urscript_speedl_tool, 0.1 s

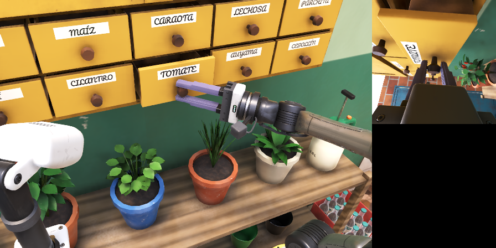R -2 366 587, -94 -2 35, -3 100 -2, 25. Camera 1662, 1 62 79, 100 -2 0

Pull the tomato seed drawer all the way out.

speedl(in_tool([-0.097, 0.001, -0.084, 0.00, 0.00, 0.00]), a=5)
rq_move(255)
